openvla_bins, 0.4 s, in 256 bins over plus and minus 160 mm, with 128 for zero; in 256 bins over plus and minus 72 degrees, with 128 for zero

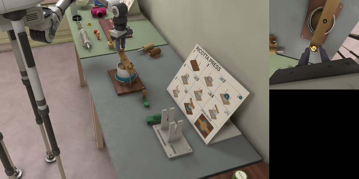R -78 -235 1580, -1 78 63, -61 49 -62, 32. Base. Camera 989, 0 -78 -63

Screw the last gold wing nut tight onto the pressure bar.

129 129 128 128 141 137 75 128 128 128
